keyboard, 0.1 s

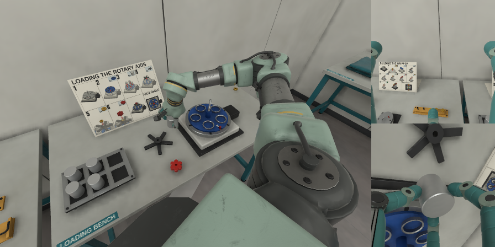R -60 528 537, -13 95 29, -27 -31 91, 41, tips 0 -26 146, 27 15 146, -24 14 146. L -555 40 -55, -64 7 76, 67 -43 61, 142, tips 0 82 147, 71 -41 147, -71 -41 147. Base. Head -46 46. Camera 675, 0 72 70, 100 0 0

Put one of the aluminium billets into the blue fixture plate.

R> d20 r2 w19 e4 x15
